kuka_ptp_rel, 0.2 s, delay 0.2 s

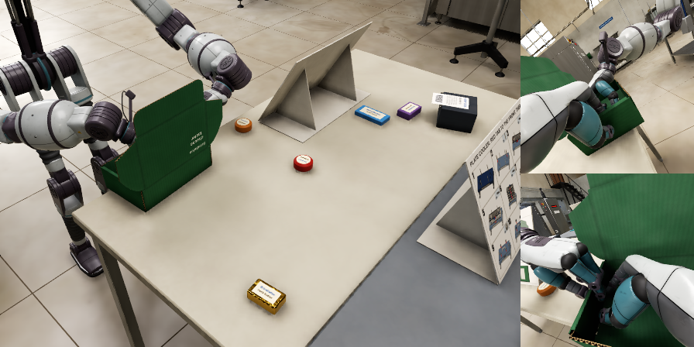R joints 18 13 -30 98 32 -47 40, 611 96 827, -3 70 -72, 100 4 0, 20, tips 19 30 153, 22 87 155, 9 54 93. L joints 28 29 -24 86 90 -75 -74, 606 122 848, 3 -37 -93, -4 93 -37, 0, tips 23 -49 151, 24 -73 153, 9 -56 79. Torso joints 569. Base. Camera 1503 -543 1618, -52 57 -63, 74 67 0

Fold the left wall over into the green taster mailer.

R: PTP_REL {A1 0.00, A2 0.02, A3 0.01, A4 0.05, A5 -0.01, A6 -0.03, A7 0.01}
R: GRIP(22.2)
R: SET_thumb({thumb_x 1.0, thumb_y -0.3, thumb_z 0.6})
R: SET_index({index_x -0.1, index_y -1.1, index_z -0.6})
L: PTP_REL {A1 2.22, A2 0.18, A3 -3.69, A4 1.31, A5 -6.36, A6 -1.57, A7 4.87}
